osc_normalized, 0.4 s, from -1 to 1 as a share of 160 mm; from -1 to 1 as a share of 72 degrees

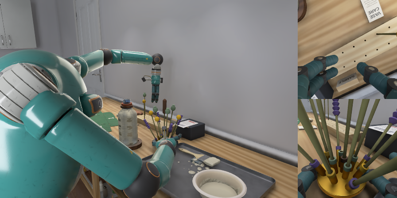R 478 216 34, 26 94 -21, 96 -23 14, 89, tips 0 -56 150, 12 76 146, -12 24 146. L 487 477 187, -9 0 -100, 16 99 -1, 30, tips 0 24 146, 12 -23 147, -12 -23 147. Base. Camera 211 -711 447, 20 96 -21, 98 -21 -3

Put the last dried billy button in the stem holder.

[0.000, 0.000, 0.000, 0.000, 0.000, 0.000, -0.16, 0.000, 0.000, 0.000, 0.000, 0.000, 0.000, 0.000, 0.000, 0.000, -0.212, 0.536, 0.017, -0.012, -0.056, -0.143, 0.51, 0.000, 0.000, 0.000, 0.000, 0.000, 0.000, 0.000, 0.000, 0.000, 0.000, 0.000, 0.000]
